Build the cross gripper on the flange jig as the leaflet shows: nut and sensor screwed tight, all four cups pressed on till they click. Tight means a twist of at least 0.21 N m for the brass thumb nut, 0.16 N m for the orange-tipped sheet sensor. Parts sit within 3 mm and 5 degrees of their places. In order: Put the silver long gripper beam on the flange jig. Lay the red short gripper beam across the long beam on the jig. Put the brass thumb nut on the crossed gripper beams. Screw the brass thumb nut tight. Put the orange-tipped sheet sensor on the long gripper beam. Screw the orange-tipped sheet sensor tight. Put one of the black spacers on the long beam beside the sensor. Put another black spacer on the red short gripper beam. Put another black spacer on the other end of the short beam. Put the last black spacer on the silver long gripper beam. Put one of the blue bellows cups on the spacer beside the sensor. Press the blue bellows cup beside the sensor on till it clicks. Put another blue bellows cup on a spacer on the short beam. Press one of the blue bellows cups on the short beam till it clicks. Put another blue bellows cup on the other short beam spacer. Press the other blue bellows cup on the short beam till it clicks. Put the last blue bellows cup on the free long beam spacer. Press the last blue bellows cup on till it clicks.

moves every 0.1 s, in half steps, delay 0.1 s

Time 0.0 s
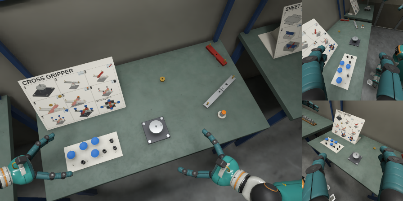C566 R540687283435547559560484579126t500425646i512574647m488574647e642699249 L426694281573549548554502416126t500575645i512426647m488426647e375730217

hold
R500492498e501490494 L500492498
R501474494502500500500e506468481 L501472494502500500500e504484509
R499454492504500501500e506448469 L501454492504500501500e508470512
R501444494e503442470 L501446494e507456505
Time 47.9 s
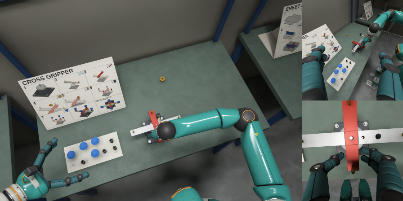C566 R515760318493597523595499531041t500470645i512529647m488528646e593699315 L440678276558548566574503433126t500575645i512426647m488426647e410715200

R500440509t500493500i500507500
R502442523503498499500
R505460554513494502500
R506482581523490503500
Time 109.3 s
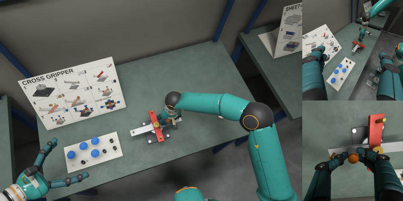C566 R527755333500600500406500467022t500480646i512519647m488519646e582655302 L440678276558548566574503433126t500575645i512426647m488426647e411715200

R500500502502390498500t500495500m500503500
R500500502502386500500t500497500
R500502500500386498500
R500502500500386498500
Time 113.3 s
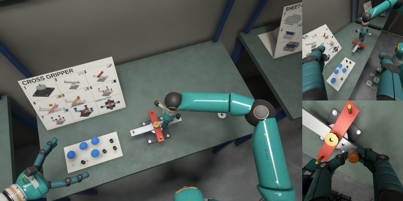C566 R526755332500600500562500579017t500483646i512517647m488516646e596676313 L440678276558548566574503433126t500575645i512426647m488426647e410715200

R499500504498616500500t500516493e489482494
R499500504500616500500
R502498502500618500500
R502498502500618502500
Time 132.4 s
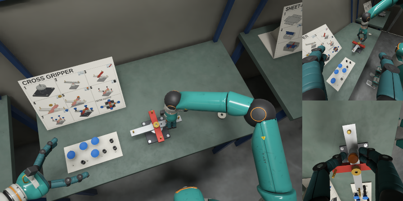C566 R526755334500600500543500410030t500476646i512523647m488523647e591668310 L440678276558548566574502433126t500575645i512426647m488426647e410715200

R498500498502386500500e509514506
R500500498500384498500
R498500498500384498500
R500502498500386500500
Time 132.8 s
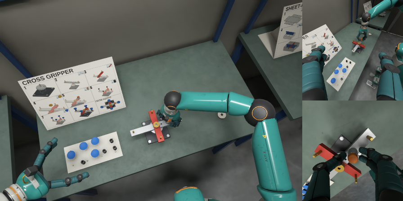C566 R526755333501600500597499475030t500476646i512523647m488523647e593672312 L440678276558548566574503433126t500575645i512426647m488426647e411715200

R500500498502386500500
R500500498502386500500e507510504
R500500498500386500500
R500500498500384498500
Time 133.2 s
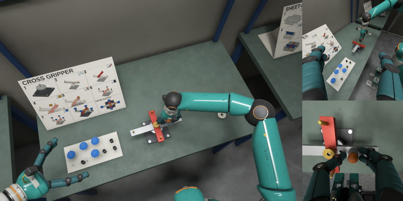C566 R526755333500600500582500558030t500476646i512523647m488523647e595675313 L440678276558548566574503433126t500575645i512426647m488426647e411715200

R502500500502384498500
R502500500502384500500
R502500498500386500500e505510503
R500500498500386498500
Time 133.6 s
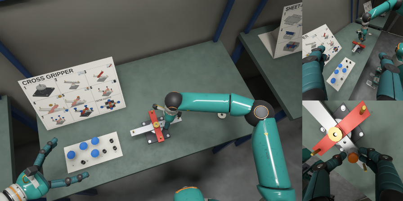C566 R526755333500600500508500600030t500476646i512523647m488523647e597679314 L440678276558548566574502433126t500575645i512426647m488426647e411715200

R502500500502384498500
R502502500500384500500
R502500502500392500500
R502500502500434500500
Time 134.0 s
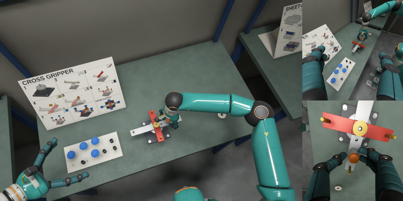C566 R527755333500600500437500577030t500476646i512523647m488523647e598681314 L440678276558548566574503433126t500575645i512426647m488426647e410715200

hold
hold
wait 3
R498502500
hold
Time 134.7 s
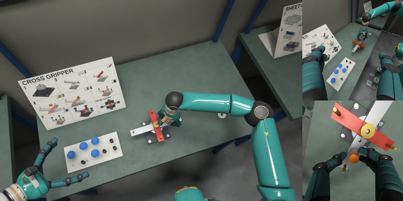C566 R527755333500600500423500564030t500476646i512523647m488523647e598682315 L440678276558548566574503433126t500575645i512426647m488426647e410715200

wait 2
Rt500505500i500495500m500495500
hold
R500500500500502500500t500505500i500495500
R500500500500506500500t500505500i500495500m500495500
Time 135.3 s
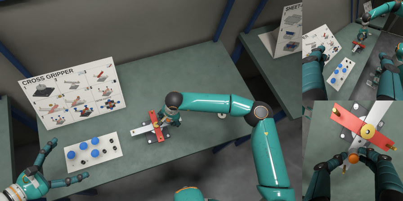C566 R527755333500600500423500564022t500480646i512519647m488519647e598683315 L440678276558548566574503433126t500575645i512426647m488426647e410715200

R500500500500512500500t500503500i500495500m500495500e498490498
R500500500500524500500t500500499i500499500m500498500
R500500498500556500500t500511496i500492497m500493497
R500500498500590500500t500521491i500485494m500486494
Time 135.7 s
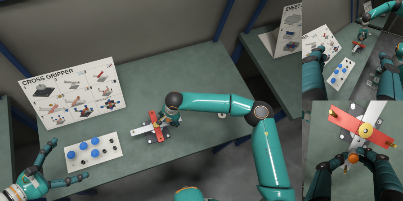C566 R526755333500600500435500576020t500481646i512518647m488518647e598681314 L440678276558548566574503433126t500575645i512426647m488426647e411715200

R500500500500604500500t500528486i500479491m500479491
R500498500500608500500i500479491
R500498502500608500500i500479491e495484497
R500498502498608502500t500526486
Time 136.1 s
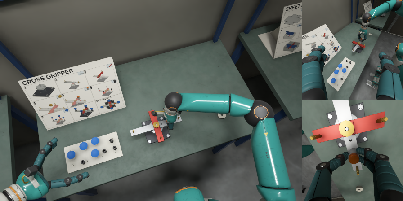C566 R526755332500600500507500600016t500484645i512516647m488516646e597679314 L440678276558548566574502433126t500575645i512426647m488426647e410715200

R500498502500608502500
R500498502500608500500e493482494
R502498502498608500500
R502498502498608502500
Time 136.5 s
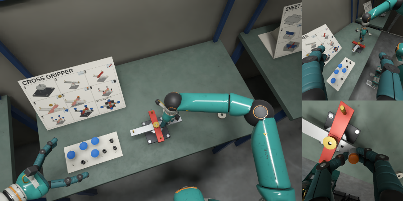C566 R526756333500600500578500563016t500484645i512516646m488516646e595676313 L440678276558548566574503433126t500575645i512426647m488426647e410715200

R502498502500608502500
R502498502500608500500e491480492
R502498502498608500500
R501498504500608502500
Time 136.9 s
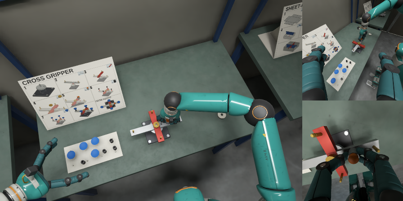C566 R526756333500600500599500486016t500484645i512516646m488516646e593672312 L440678276558548566574503433126t500575645i512426647m488426647e411715200

R502498502500608502500
R502498502500608502500e489478492
R502498502498608500500
R502498502498608500500
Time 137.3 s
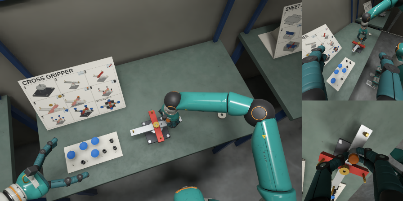C566 R526756333500600500566500425015t500484645i512516646m488516646e592670311 L440678276558548566574503433126t500575645i512426647m488426647e411715200

R502498502500608502500
R502498502502600502500
R502498502500564500500t500526487i500479491m500479491
Rt500525487m500477490
